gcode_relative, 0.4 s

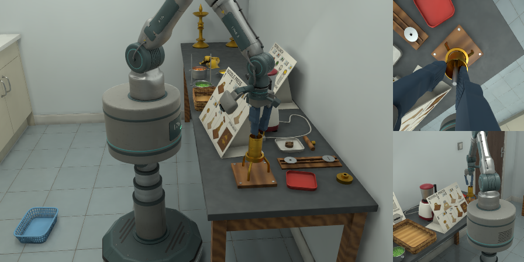R 535 -167 202, 0 1 -100, -62 -79 0, 24. Base. Camera 699 -1405 825, -27 85 -45, 95 30 -1

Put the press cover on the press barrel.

G91 G1 X7.9 Y-6.7 Z54.9 A-0.5 B0.2 C-17.5 S64.1
